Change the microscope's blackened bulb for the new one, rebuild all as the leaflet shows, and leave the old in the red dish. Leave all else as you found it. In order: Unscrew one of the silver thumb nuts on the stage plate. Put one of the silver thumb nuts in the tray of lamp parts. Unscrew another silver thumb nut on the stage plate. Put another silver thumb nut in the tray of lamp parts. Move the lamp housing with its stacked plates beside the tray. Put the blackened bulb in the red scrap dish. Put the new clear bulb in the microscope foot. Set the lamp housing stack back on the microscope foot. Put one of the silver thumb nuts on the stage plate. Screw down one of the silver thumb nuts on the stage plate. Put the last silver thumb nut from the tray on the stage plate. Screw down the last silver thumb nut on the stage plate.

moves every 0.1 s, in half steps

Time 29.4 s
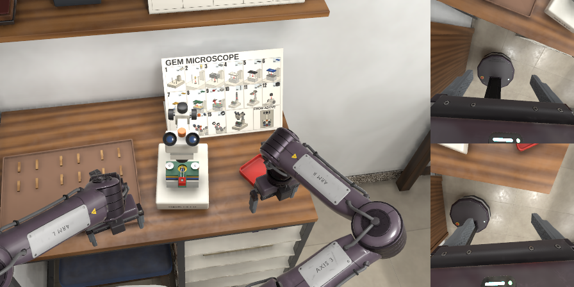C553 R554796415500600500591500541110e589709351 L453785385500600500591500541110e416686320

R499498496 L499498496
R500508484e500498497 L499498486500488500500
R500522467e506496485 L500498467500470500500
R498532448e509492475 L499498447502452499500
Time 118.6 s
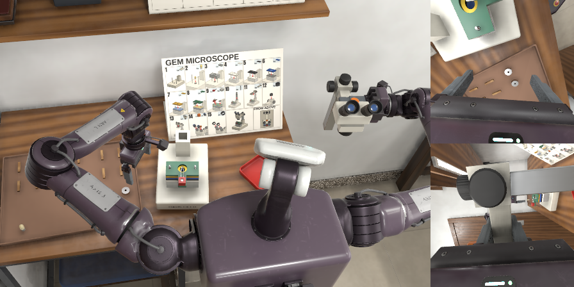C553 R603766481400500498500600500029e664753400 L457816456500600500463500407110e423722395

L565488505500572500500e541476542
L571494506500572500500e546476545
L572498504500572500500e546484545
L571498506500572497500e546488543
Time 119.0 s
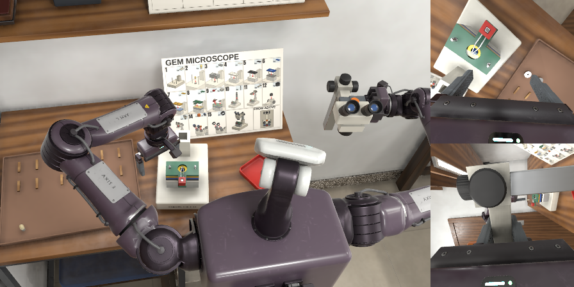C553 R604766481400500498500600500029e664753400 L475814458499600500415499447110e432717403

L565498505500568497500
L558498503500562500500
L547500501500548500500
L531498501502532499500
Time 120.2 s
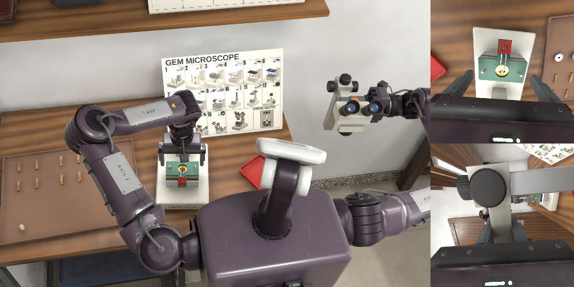C553 R604766481400500498500600500029e664753400 L491818460500600500400500498110e442715411

L496556495
L498558497
L498558497e516528520
L498554497
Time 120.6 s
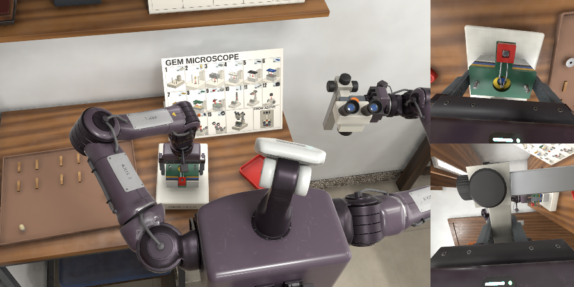C553 R603766481400500498500600500029e664753400 L490831460500600500400500497110e443722415

L498544497
L498534494
L498520494
hold
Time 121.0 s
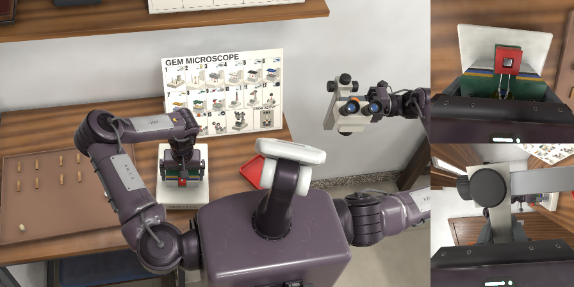C553 R603766481400500498500600500029e664753400 L491838460500600500400500498110e444726417

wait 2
L498496497500500500460
L496498495500502500460
L496498495502502499460
hold
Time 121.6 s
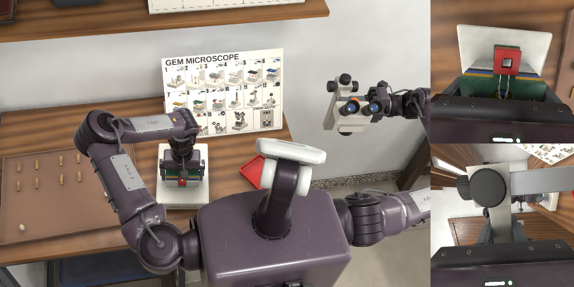C553 R604766481400500498500600500029e664753400 L490837460500600500400500498110e444726417

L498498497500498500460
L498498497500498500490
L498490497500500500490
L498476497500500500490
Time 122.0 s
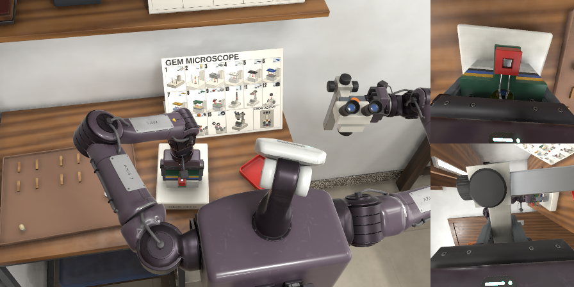C553 R603766481400500498500600500029e664753400 L490837460500600500400500498104e444726417

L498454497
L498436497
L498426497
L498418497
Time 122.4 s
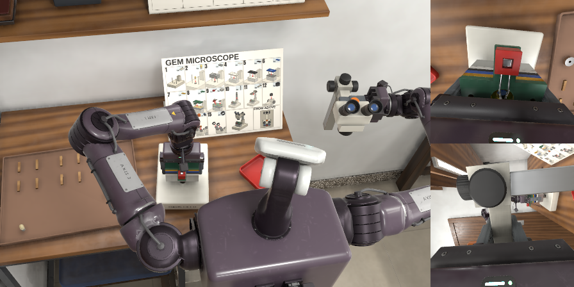C553 R604766481400500498500600500029e664753399 L490826460500600500400500498104e442720414

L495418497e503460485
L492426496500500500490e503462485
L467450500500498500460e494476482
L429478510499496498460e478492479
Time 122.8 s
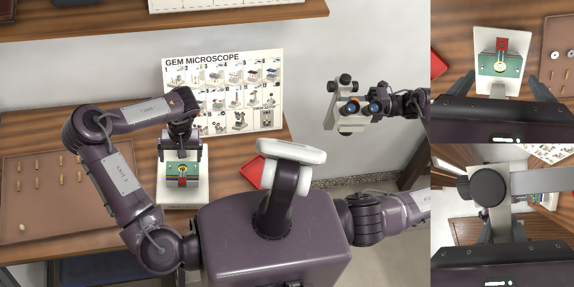C553 R604766481400500498500600500029e664753400 L488811461500600501400500497094e440712409

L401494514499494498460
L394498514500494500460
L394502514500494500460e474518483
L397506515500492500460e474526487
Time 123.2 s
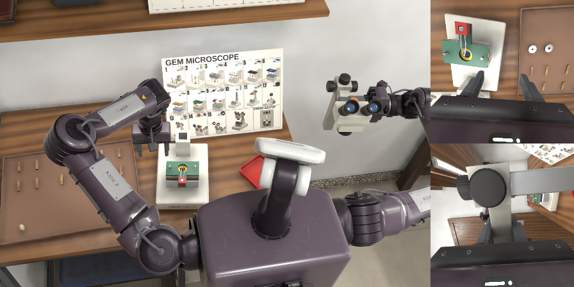C553 R603766481400500498500600500029e664753400 L466810465501600500400501493061e432714402

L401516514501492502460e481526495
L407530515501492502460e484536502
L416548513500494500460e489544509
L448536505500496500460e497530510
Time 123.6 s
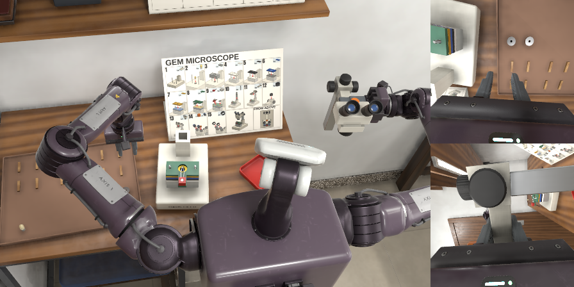C553 R604766481400500498500600500029e664753400 L446817469501600500401501487027e427721401

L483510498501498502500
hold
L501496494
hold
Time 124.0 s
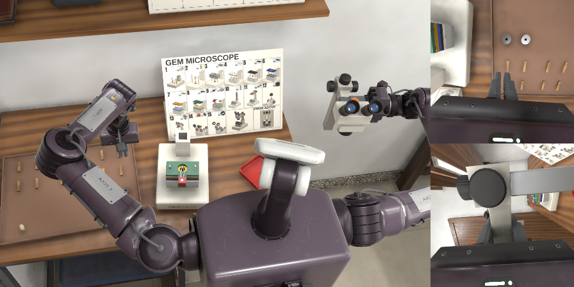C553 R603766481400500498500600500029e664753399 L444819469500600500401500486005e427722400

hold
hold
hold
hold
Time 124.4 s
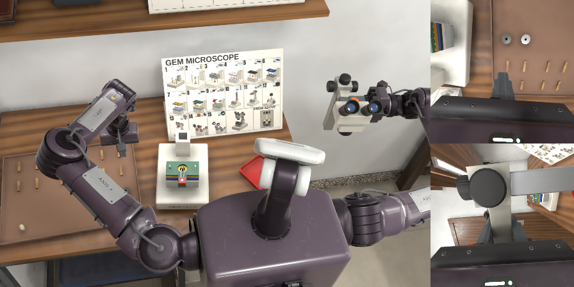C553 R603766481400500498500600500029e664753400 L443819470500600500401500486000e427722401

hold
L521488491500502500540
R495492491 L544480485500504500540
L565480482500504500540
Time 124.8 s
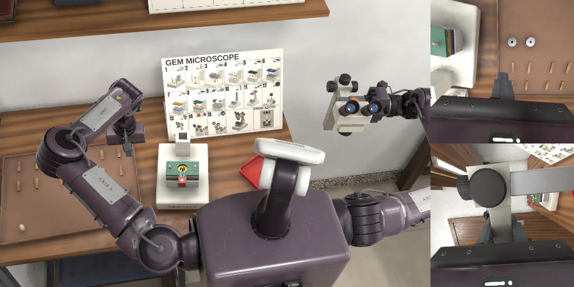C553 R603766481400500498500600500029e664753399 L450817468500600500401500488000e427721401

L579484481502506499540
L585488479502506499540
L585492479500506500540
L587496478500506500540
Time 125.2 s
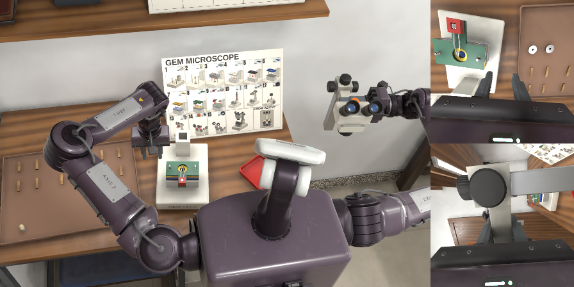C553 R604766481400500498500600500029e664753399 L470814464500600500400500493044e431720404

L585498479499506498540e536494533
L578500479499506498540e538494532
L569500481500506500540e534498530
L552498485502504499530e529500523
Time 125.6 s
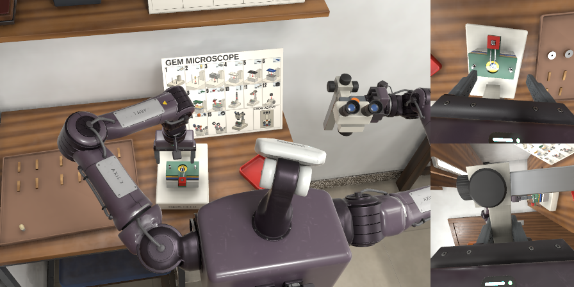C553 R604766481400500498500600500029e664753400 L487815461500600500400500497101e437719410

L536498487
L517498492500502500500
hold
hold
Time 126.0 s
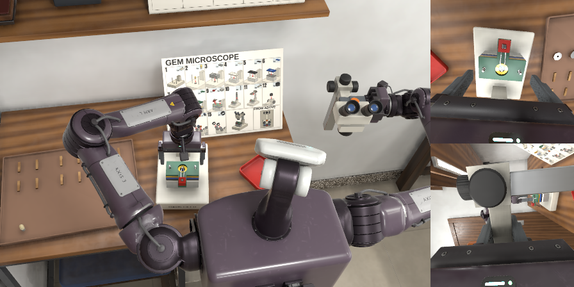C553 R604766481400500498500600500029e664753400 L490815460499600500400499498110e440719411

hold
hold
L498520494
L499544496
L498556497
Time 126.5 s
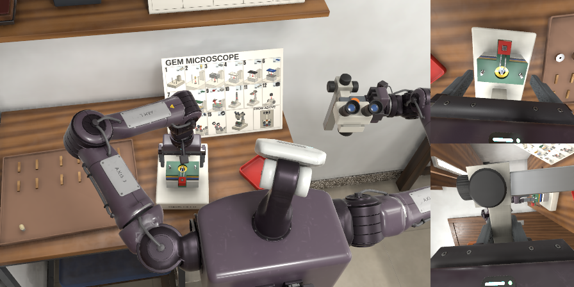C553 R604766481400500498500600500029e664753400 L490820460500600500400500498110e440721413

L498558497500500497500
L498558497
L498554497
L498544494
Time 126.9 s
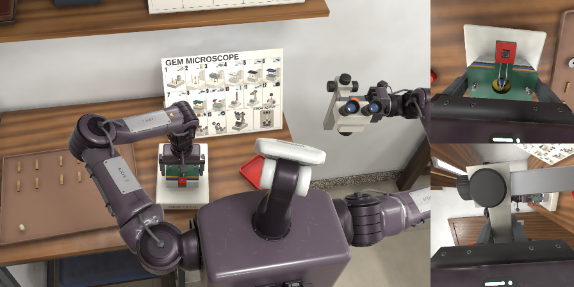C553 R603766481400500498500600500029e664753400 L490831461501600499400501498110e441728415

L498534494
L499518496
hold
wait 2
L498498497500500500460
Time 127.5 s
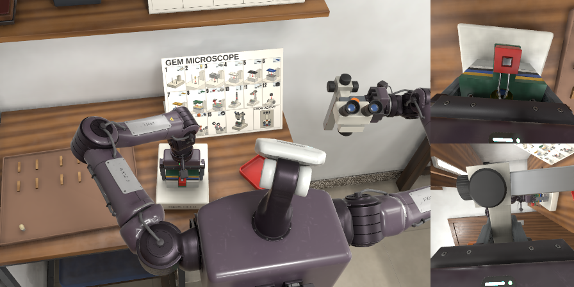C553 R604766481400500498500600500029e664753400 L491837460501600500400501498110e441731416

L498498497500500500460
L498498494500500500460
hold
L498498497502500499460
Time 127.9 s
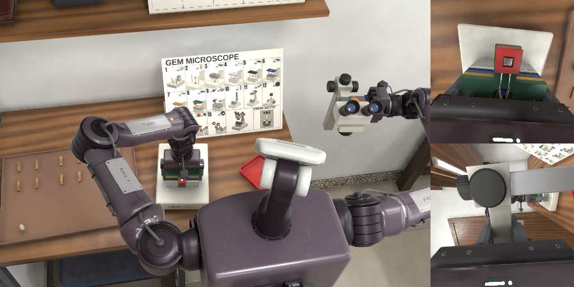C553 R604766481400500498500600500029e664753400 L491837460501600500400500498104e441731416

L498498497502500499490
L498498497500500500490
L498498497500500500490
L498494497
L498484497
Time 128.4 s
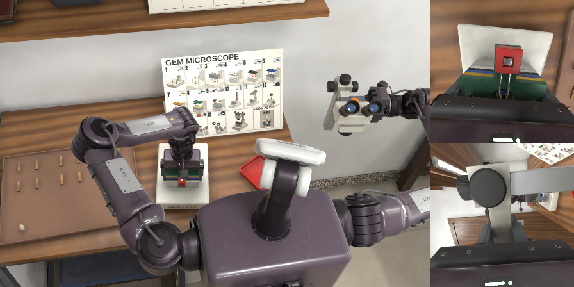C553 R604766481400500498500600500029e664753400 L491837460500600499400500498104e441731416

L498472497
L498462497
L499466496e504480499
L499476496
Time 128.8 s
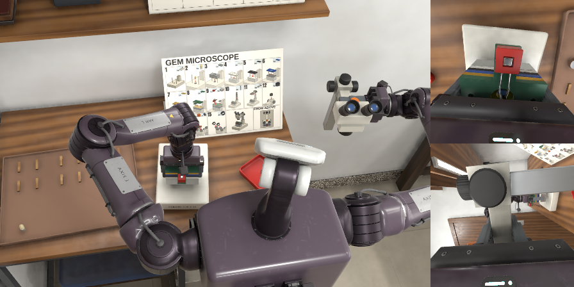C553 R603766481400500498500600500029e664753399 L490832460500600500400500498104e441728415

hold
L498492497
hold
hold
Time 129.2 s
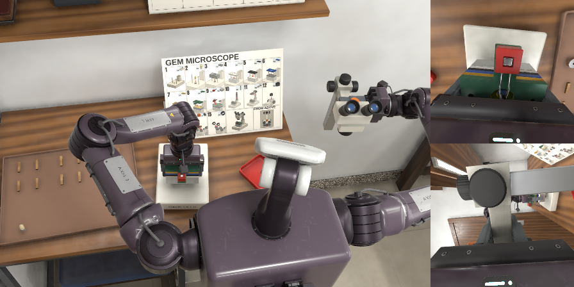C553 R604766481400500498500600500029e664753399 L491832460500600499400500498104e441727415

hold
L498468497
L498444497
L499434496
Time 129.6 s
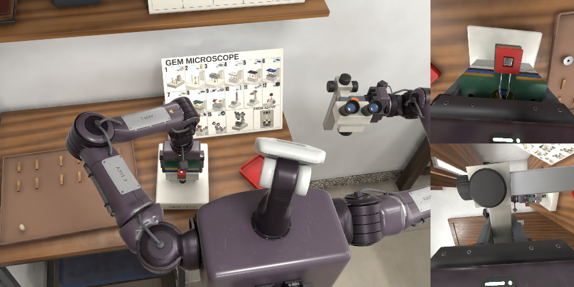C553 R603766481400500498500600500029e664753399 L490824460500600500400500498104e440725414

L496434495
L496432495
L488436497
L452454504500496500500e488480481
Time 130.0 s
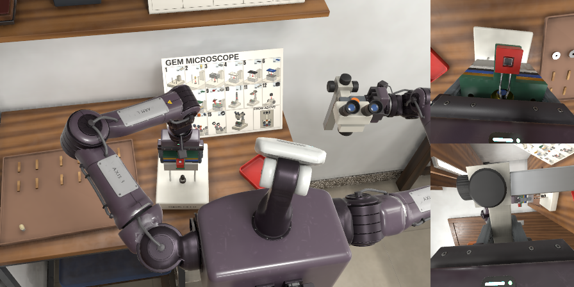C553 R604766481400500498500600500029e664753399 L489812461501600500400501498104e439719410

L417476512500494500500e476492476
L397490518502494499500e472500474
L394496517502492499500e473504475
L396498516500492500500e482506484
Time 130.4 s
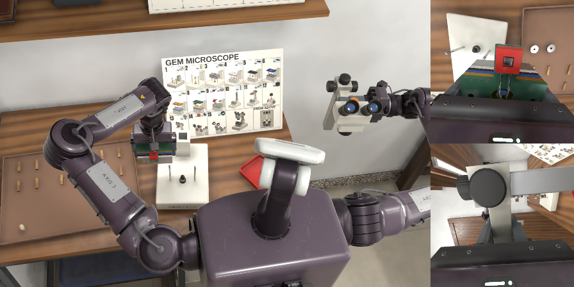C553 R603766481400501498501600500029e664753400 L467811465501600500400501492104e431718403

L398504516501492502500e487508490
L403518515501492502500e490514497
L407534515500492500500e495524507
L416552513500492500500
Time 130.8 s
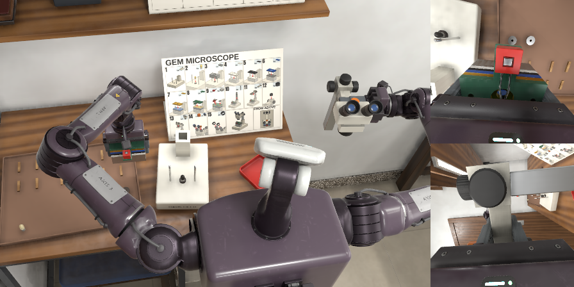C553 R604766481400500498500600500029e664753399 L446818470501600500401501486104e427721401

L426566510501492502500e498550517
L437576507501494502500e498568520
L447580506501494502500
L460574504500494500500
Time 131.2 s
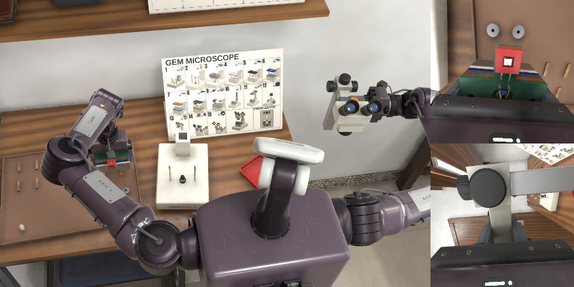C553 R603766481400501498501600500029e664753399 L434833473500600499402500482104e426734403

L476562501502494499500
L490544497
L499528496
L502510496
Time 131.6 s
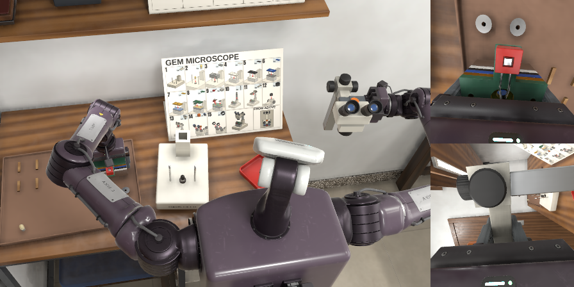C553 R603766481400500498500600500029e664753399 L430846473501600500402501479104e428740406

L501500494
hold
hold
L499500496500500500514
hold
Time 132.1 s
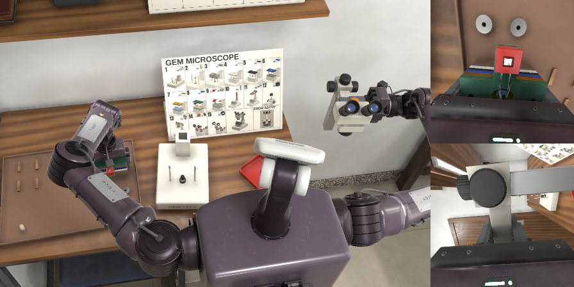C553 R603766481400500498500600500029e664753399 L430846473501600500402501479104e428741406

hold
hold
L498486494
L498460494
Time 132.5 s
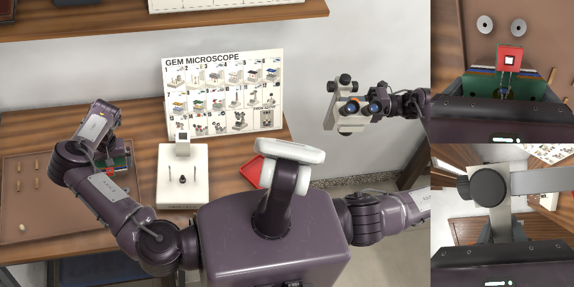C553 R604766481400500498500600500029e664753399 L431845473501600500402501479110e428740406

L496438495
L498428494
L498422494500504500500
L498420494500510500500
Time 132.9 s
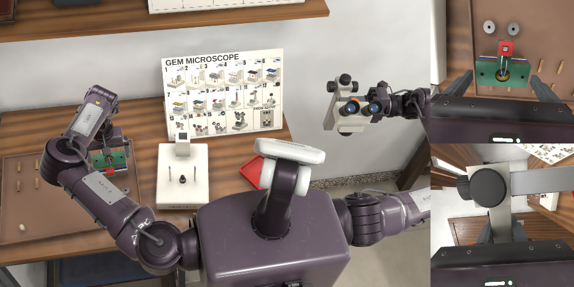C553 R603766481400500498500600500029e664753399 L431828473500600500402501482110e426733402

L514432492500526500500
L543452487500550500500
L568468480500566500500
L581478477500570500500e517470509
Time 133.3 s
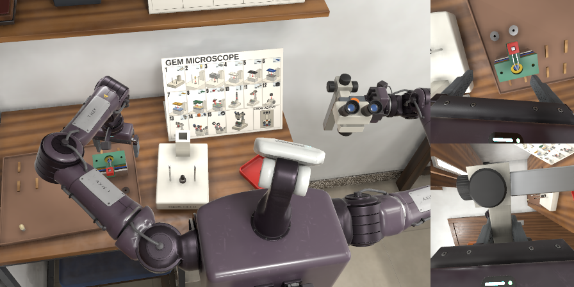C553 R603766481400500498500600500029e664753399 L439818471500600500401500515110e425726400

L585486476500570500500e521478517
L587492478500570500500e523482520
L587496478500570500500
L587498478500570500500
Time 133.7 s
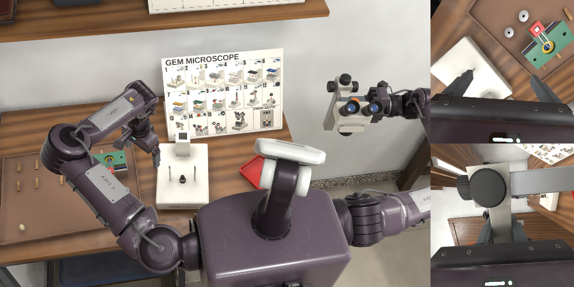C553 R604766481400500498500600500029e664753399 L462817467500600500428500569110e429721403

L585498476499570498500
L587498478500570497500
L585500479502568499500
L577500478500562500500
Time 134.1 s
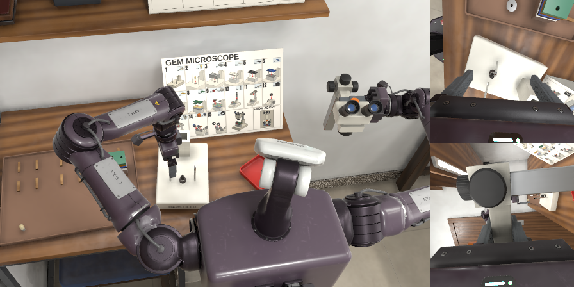C553 R604766481400500498500600500029e664753400 L481817462500600500473500596110e436718408

L564500481500552500500
L547500486502538499500
L528500491500524497500
L509498493499510498500
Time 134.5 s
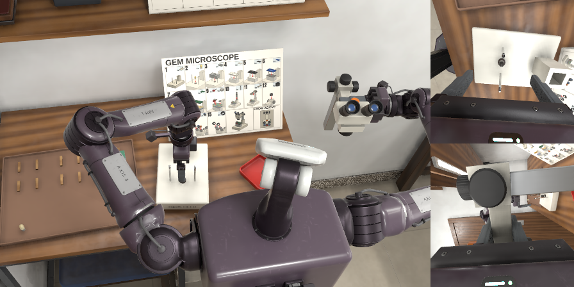C553 R604766481400500498500600500029e664753400 L490817461500600500497500600110e441717411

hold
hold
hold
hold
L499520496500500500460
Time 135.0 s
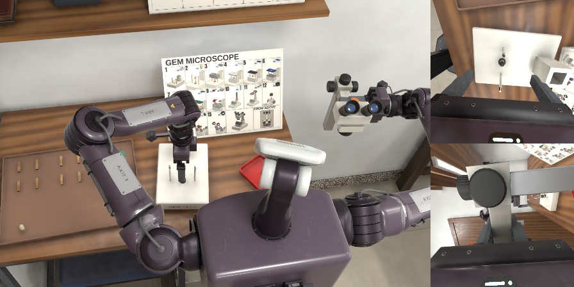C553 R603766481400500498500600500029e664753400 L490817460500600500498500600110e441717411

L498544494500500500460
L498554494502500499460e512524519
L496554495
L498552494500500500460
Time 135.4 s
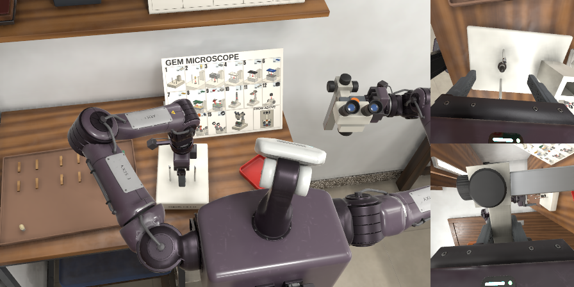C553 R604766481400500498500600500029e664753400 L491828460501600500498500600092e442721414

L498548494501500502460
L498538494503500500460
L498528494502500499469
L496514495
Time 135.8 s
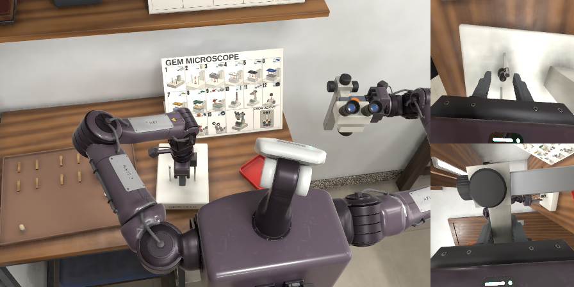C553 R604766481400500498500600500029e664753400 L491837460500600500498500600034e443726417

hold
hold
hold
L499498496500500500478
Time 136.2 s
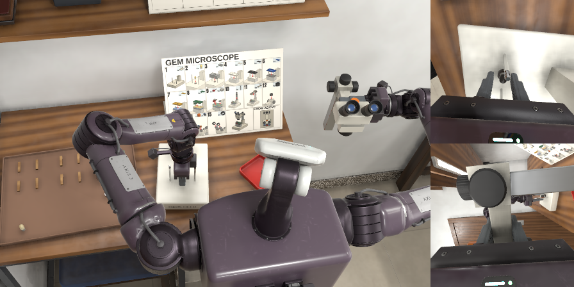C553 R604766481400500498500600500029e664753400 L490838460500600500498500600025e443727417

hold
L498498497
hold
L496496495
L496488495
